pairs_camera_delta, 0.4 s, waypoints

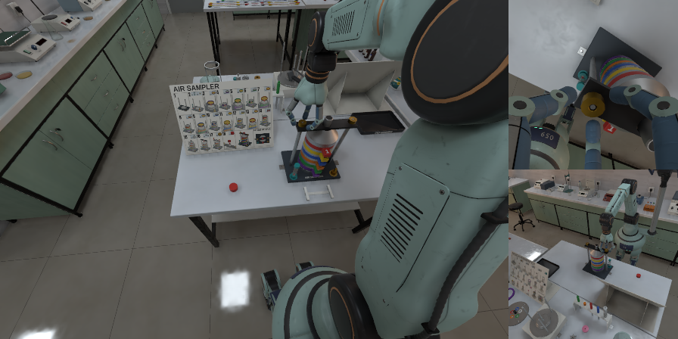R 163 -162 608, 0 55 83, 99 -8 6, 41, tips 0 -29 147, 25 14 147, -25 14 146. Base. Head -12 56. Camera 679, 0 -56 -83

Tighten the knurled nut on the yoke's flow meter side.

position x=+0 y=+0 z=+1 rotation rx=+0.0 ry=-28.6 rz=-42.5 grip=+1 thumb thumb_x=+0 thumb_y=+0 thumb_z=+0 index index_x=+0 index_y=+0 index_z=-1 middle middle_x=+0 middle_y=+0 middle_z=+0 | base forward=+0 left=+0 turn_left=+0.0
